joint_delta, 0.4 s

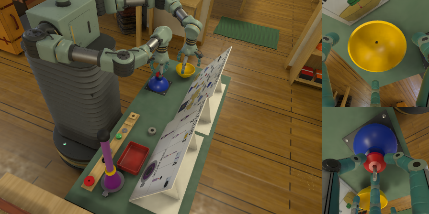R joints 84 -9 -85 74 -136 115 104, 466 142 97, 0 -1 -100, -50 86 0, 36, tips 0 -26 147, 23 13 146, -23 12 146. L joints 95 42 -106 78 -112 94 -82, 577 304 84, 0 0 -100, 0 -100 0, 133, tips 0 75 146, 64 -37 147, -64 -37 147. Torso joints 291. Base. Camera 810 -808 915, -21 64 -74, 92 38 7

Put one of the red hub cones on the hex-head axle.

R478499497496483491501502t500498500i502501500m499501500 L500500500500500499500501i500500500m500500500 B500500500
